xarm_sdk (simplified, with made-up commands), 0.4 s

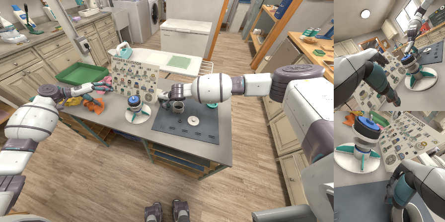R 688 -45 54, 1 0 -100, 86 50 1, 5, tips 24 39 133, 27 73 136, 9 55 83. L 717 345 176, 23 -55 -80, -31 74 -60, 119, tips 21 14 152, 30 -130 154, 6 -130 154. Base. Head -6 52. Camera 148 -9 702, 61 -7 -79, -11 -99 0
right.set_servo_cartesian([687.7, -45.5, 53.9, 179.6, 0.1, 120.1])
right.set_gripper_position(34)
right.move_thumb(24.3, 38.7, 133.2)
right.move_index(26.8, 73.1, 135.9)
right.move_middle(8.7, 54.7, 83.4)
left.set_servo_cartesian([717.1, 344.6, 175.6, -143.4, -0.3, -157.4])
left.set_gripper_position(850)
left.move_thumb(21.4, 13.6, 151.9)
left.move_index(29.9, -129.7, 153.6)
left.move_middle(5.8, -130.2, 154.5)
base.move(0.0, 0.0, 0.0)
head.move(-6.3, 52.3)

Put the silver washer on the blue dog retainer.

right.set_servo_cartesian([688.7, 27.8, 126.6, 179.8, 0.1, 120.2])
right.set_gripper_position(6)
right.move_thumb(25.1, 42.5, 131.4)
right.move_index(27.2, 70.9, 134.7)
right.move_middle(8.7, 54.8, 84.6)
left.set_servo_cartesian([716.9, 345.0, 174.7, -143.4, -0.3, -157.4])
left.move_thumb(21.4, 13.5, 151.9)
left.move_index(29.9, -129.6, 153.6)
left.move_middle(5.8, -130.1, 154.5)
base.move(0.2, 0.1, 0.0)
